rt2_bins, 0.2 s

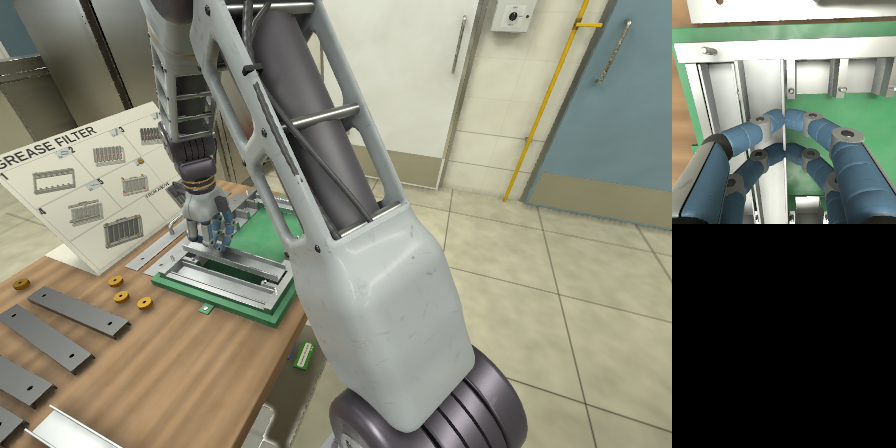R 838 -78 63, 2 2 -100, 37 -93 -1, 0, tips 19 -6 145, 18 6 146, -18 6 146, -18 -5 146. Base. Camera 277 126 535, 53 -58 -62, -74 -67 0

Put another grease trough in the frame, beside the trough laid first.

0 128 128 125 129 125 128 255 128 128 128 128 128 128 128 128 128 128 128 128 128 128 128
